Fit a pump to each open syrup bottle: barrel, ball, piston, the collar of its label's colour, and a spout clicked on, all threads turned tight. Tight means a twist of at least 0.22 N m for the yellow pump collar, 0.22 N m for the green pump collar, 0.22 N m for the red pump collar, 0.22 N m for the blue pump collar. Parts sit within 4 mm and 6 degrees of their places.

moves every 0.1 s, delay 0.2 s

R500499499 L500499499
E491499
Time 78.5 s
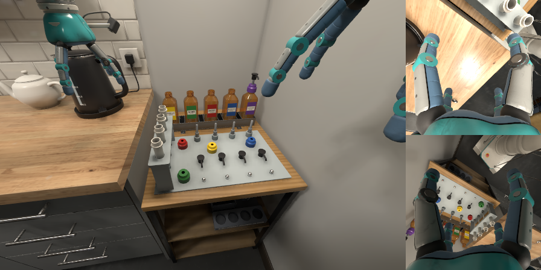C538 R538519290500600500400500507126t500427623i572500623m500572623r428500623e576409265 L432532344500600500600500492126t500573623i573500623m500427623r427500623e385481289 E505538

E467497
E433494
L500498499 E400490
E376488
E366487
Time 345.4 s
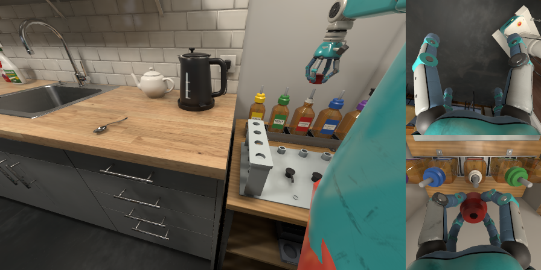C533 R617537406500600501449499586037t500475623i525500623m500526623r474500622e607481334 L369535244500600500568500574126t500573623i573500623m500427623r427500623e383482173 E453533

hold
hold
R497504492t500516493i478500490m501477490r521500491
R494510484t500515494i479500491m501479491r519500492
R494518483t500514495i480500492m501480492r518500493
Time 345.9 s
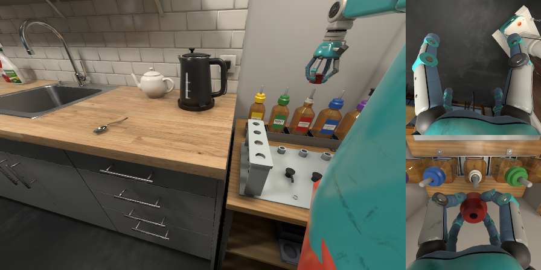C533 R617537406500600501449499586037t500475623i525500623m500526623r474500622e607481334 L369535244500600500568500574126t500573623i573500623m500427623r427500623e383482173 E453533

R495524489i481500492m501481492r517500493
R497524495t500513494i482500492m501482492
R499520499m501482493r516500494
R501517499t500513495i482500493m501482493
R501517499m501482493
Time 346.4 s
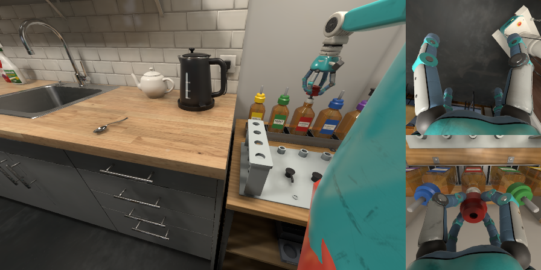C533 R615548401500600501449499586038t500475623i526500623m500526623r474500623e614483328 L369534244500600500568500574126t500573623i573500623m500427623r427500623e383482173 E453533

R501515499i483500493m501482493
R500512499t500510496i487500495m501487495r512500495
Rt500503499i495500499m500495499r504500499
Rt500499500i501500500m500501500r499500500
R501499500t500498500i502500500m500502500r498500500
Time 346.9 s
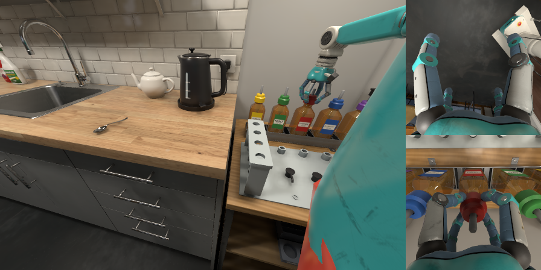C533 R615556400500600501449499586038t500475623i525500623m500527623r474500623e613489328 L369534244500600500568500574126t500573623i573500623m500427623r427500623e383482173 E453533

Rt500497500i503500500m500503500r497500500
Rt500496500i504500500m500504500r496500500
Rt500494500i506500500m500505500r495500500
Rm500503500
Ri503500500r498500500
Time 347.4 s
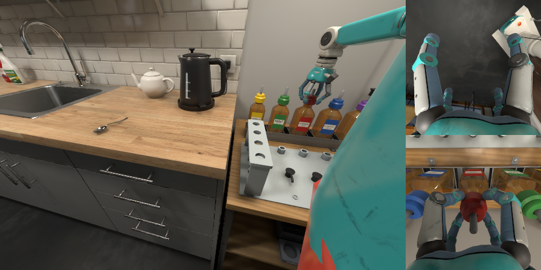C533 R615556400500600501449499586047t500470624i530500623m500531623r470500623e612489329 L369534244500600500568500574126t500573623i573500623m500427623r427500623e383482173 E453533

Rm500501500
R500499499500496500500
R501499499500480500500
R501498500500463499500
R500498500500455499500
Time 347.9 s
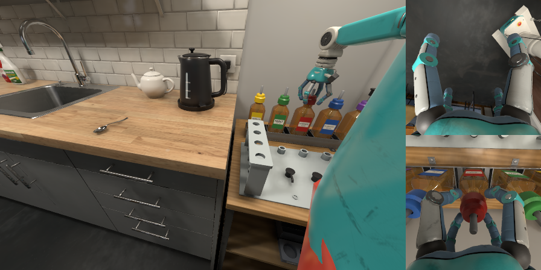C533 R615556400500600501444499583053t500466624i533500623m500533623r467500623e613489329 L369534244500600500568500574126t500573623i573500623m500427623r427500623e383482173 E453533

R500498500500454500500
R500499500499453500500
R500499500499453499500
R500499499500453499500e501496500
R501498499500453500500
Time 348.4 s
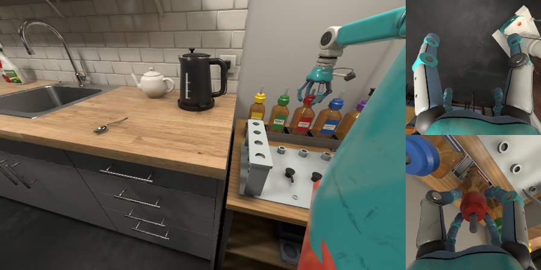C533 R615556401500600501401500514053t500466624i533500623m500533623r467500623e612489329 L369534244500600500568500574126t500573623i573500623m500427623r427500623e383482173 E453533

R501498500500453500500
R500499500500453500500t500505500i495500500m500495500r504500500
R500499500500453500500t500506500r505500500
R501498499499456500500t500506500i495500500m500494500r505500500
R501498499500473500500t500506500i494500500m500494500r505500500
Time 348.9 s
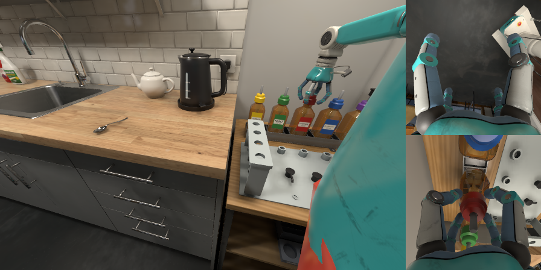C533 R615556401500600501426500433050t500469624i532500623m500532623r468500623e612489329 L369534244500600500568500574126t500573623i573500623m500427623r427500623e383482173 E453533

R500499500500490500500t500506500i494500500m500494500r505500500
Rt500501500i494500500m500499500r502500500
Rt500505498i495500498m500494498r505500498
Rt500511495i486500494m500484493r514500494
Rt500517492i478500489m500477489r522500490
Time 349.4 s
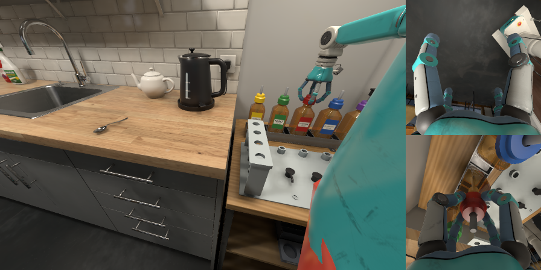C533 R615556401500600500452500412041t500473624i526500624m500528624r472500624e612489329 L369534244500600500568500574126t500573623i573500623m500427623r427500623e383482173 E453533

Rt500517492i477500488m500475488r523500489
R501499499i478500489m500476489r523500490
hold
Ri478500490
hold
hold
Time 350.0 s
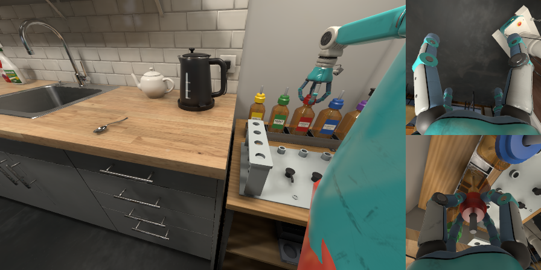C533 R615556400499600500451500413037t500475623i525500623m500526623r474500622e612489329 L369534244500600500568500574126t500573623i573500623m500427623r427500623e383482173 E453533

R500499500500522500500
R500499500500543500500
R500499499500552500500
R500499499500552500500
R500499500500552500500e499498502
R500499500500553500500
